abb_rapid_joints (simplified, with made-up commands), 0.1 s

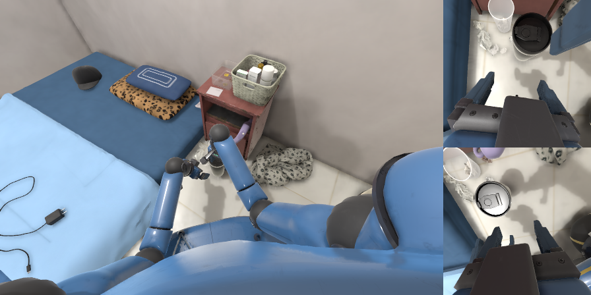R joints -16 14 98 0 -112 63, 494 -96 249, 0 0 -100, -73 -69 0, 70. L joints -19 4 95 14 -75 -32, 509 8 190, 30 -36 -88, -77 -64 0, 94. Torso joints 69. Camera 99 -16 983, 54 -12 -83, -22 -98 0
T_ROB_R: MoveAbsJ [-16.0,13.9,97.7,0.1,-111.7,62.8], v10, fine, tool0;
T_ROB_R: g_MoveTo 70.0;
T_ROB_L: MoveAbsJ [-19.5,4.3,94.6,14.3,-74.8,-31.8], v10, fine, tool0;
T_ROB_L: g_MoveTo 94.0;
Set_torso [69.5];

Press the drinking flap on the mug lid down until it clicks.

Stop;
